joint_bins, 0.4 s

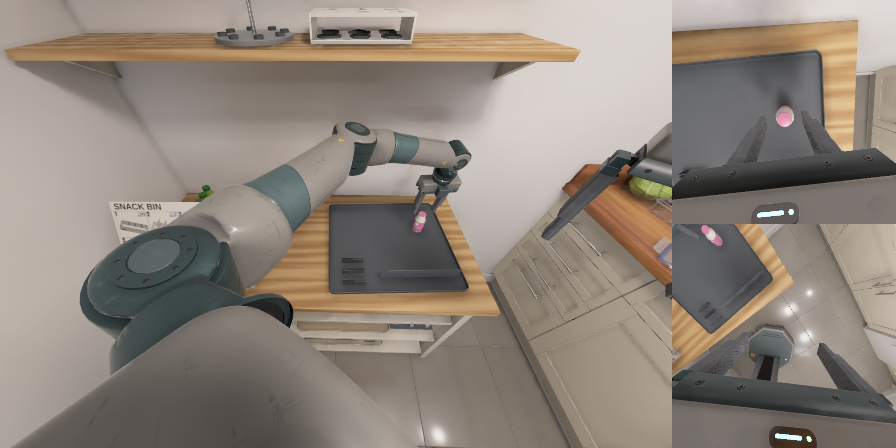R joints 120 28 -97 108 -63 89 -102, 515 -87 456, 0 0 -100, 0 -100 0, 128. L joints 84 23 -101 54 -98 74 84, 805 266 121, 11 13 -98, 76 -65 0, 65. Torso joints 816. Base. Head 45 47. Camera 114 57 721, 48 48 -73, 71 -71 0

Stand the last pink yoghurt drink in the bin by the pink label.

128 128 128 128 128 128 128 255 113 121 127 111 124 114 123 129 128 128 128 128 128 128
